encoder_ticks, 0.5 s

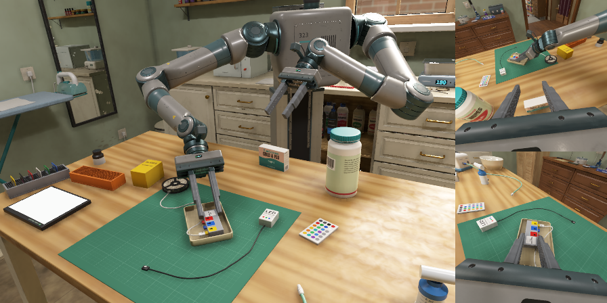R joints 39 72 -58 102 32 -28 -130, 697 -496 28, 82 8 -57, 10 -99 0, 35. L joints 62 -3 -74 128 -152 92 54, 434 -248 189, 45 -65 -61, -82 -57 0, 60. Torso joints 669. Camera 1393 -510 483, -92 9 -39, 13 99 -7
2492,2870,1383,3207,2414,1725,564,35,2750,2018,1201,3509,320,3100,2659,60,669

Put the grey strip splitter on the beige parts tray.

2485,2865,1385,3201,2402,1729,571,50,2750,2018,1201,3508,320,3099,2659,60,669
